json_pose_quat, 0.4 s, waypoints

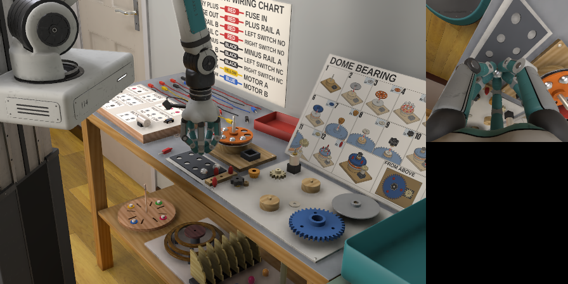R 305 313 57, 0 0 -100, 82 58 0, 16, tips 0 -15 146, 15 -5 146, 9 13 146, -9 13 146, -15 -5 147. Base. Camera 686 -938 682, -24 87 -42, 96 27 0
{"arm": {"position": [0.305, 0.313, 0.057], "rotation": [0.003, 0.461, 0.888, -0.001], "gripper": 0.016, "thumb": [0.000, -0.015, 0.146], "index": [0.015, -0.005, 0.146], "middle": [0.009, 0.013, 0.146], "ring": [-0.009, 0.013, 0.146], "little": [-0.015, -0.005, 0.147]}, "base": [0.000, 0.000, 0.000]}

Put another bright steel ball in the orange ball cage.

{"arm": {"position": [0.381, 0.418, 0.133], "rotation": [0.002, 0.424, 0.906, -0.001], "gripper": 0.001, "thumb": [0.000, -0.007, 0.142], "index": [0.003, -0.001, 0.140], "middle": [0.002, 0.003, 0.140], "ring": [-0.003, 0.004, 0.140], "little": [-0.002, -0.001, 0.140]}}
